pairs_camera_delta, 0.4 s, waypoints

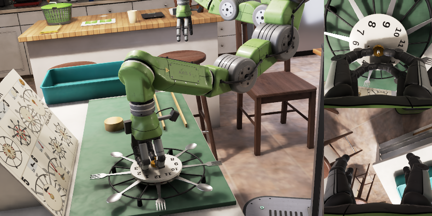R 114 -354 1886, 8 93 37, -23 38 -90, 126, tips 18 -74 147, 18 74 147, -18 74 147, -18 -74 147. L -33 147 975, 8 93 37, 33 32 -89, 19, tips 19 18 131, 18 -17 131, -18 -6 129, -18 5 130. Base. Camera 1362, -8 -93 -37

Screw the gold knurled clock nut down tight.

R: position x=+0 y=+0 z=+0 rotation rx=-0.1 ry=+0.0 rz=+0.0 index index_x=+0 index_y=+0 index_z=+0 middle middle_x=+0 middle_y=+0 middle_z=+0 ring ring_x=+0 ring_y=+0 ring_z=+0 | L: position x=+4 y=-5 z=+16 rotation rx=+4.5 ry=+51.7 rz=+20.5 grip=-15 thumb thumb_x=+0 thumb_y=-9 thumb_z=-5 index index_x=+0 index_y=+14 index_z=-8 middle middle_x=+0 middle_y=+11 middle_z=-7 ring ring_x=+0 ring_y=-12 ring_z=-7 | base forward=+0 left=+0 turn_left=+0.0
